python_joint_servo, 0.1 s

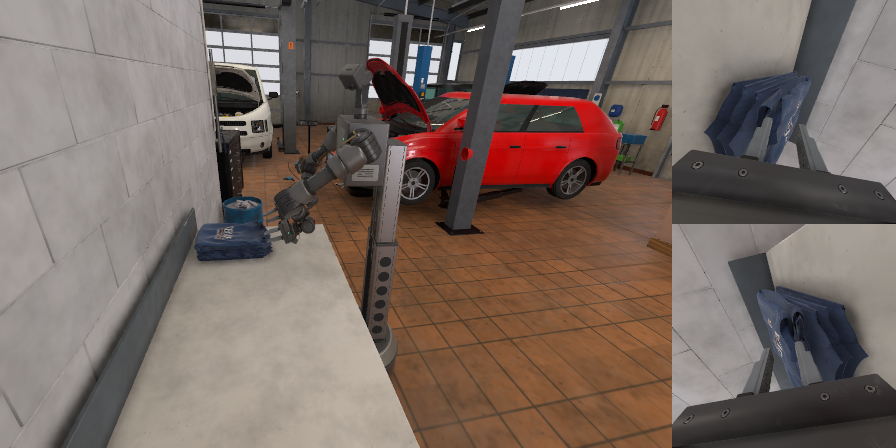R joints 42 34 -121 98 68 -35 -39, 508 -165 113, 90 30 -31, -32 -4 -95, 31. L joints 55 2 -122 90 -67 -107 101, 481 56 106, 95 -2 -31, 31 4 95, 34. Torso joints 922. Base. Camera 335 1474 805, -12 -91 -40, -99 11 4
right.servo_j([0.733, 0.594, -2.103, 1.711, 1.183, -0.608, -0.680])
right.gripper.move(0.031)
left.servo_j([0.956, 0.026, -2.134, 1.573, -1.161, -1.872, 1.763])
left.gripper.move(0.034)
torso.move(0.922)
base.move(0.000, 0.000, 0.000)

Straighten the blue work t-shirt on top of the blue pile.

right.servo_j([0.690, 0.570, -2.042, 1.671, 1.195, -0.585, -0.723])
left.servo_j([0.943, 0.007, -2.119, 1.522, -1.150, -1.887, 1.743])
